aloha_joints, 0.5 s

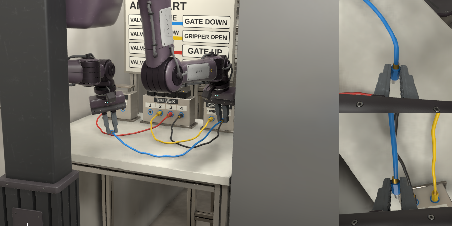R joints 1 3 16 89 -12 -69 11, 520 -353 85, 35 -7 -93, 25 97 2, 13. L joints -9 6 -52 100 45 -75 37, 327 -13 67, 20 -6 -98, -48 87 -15, 13. Torso joints 945. Base. Camera -1032 -573 478, 94 25 -24, 26 -97 1
[-0.153, 0.099, -0.914, 1.737, 0.787, -1.316, 0.639, 0.11, 0.024, 0.058, 0.288, 1.546, -0.214, -1.210, 0.190, 0.11, 0.945, 0.000, 0.000, 0.000]

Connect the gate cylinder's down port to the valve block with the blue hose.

[-0.182, 0.056, -0.616, 1.740, 0.426, -1.105, 0.503, 0.00, -0.032, -0.010, 0.083, 1.672, -0.135, -1.293, 0.258, 0.00, 0.945, 0.000, 0.000, 0.000]
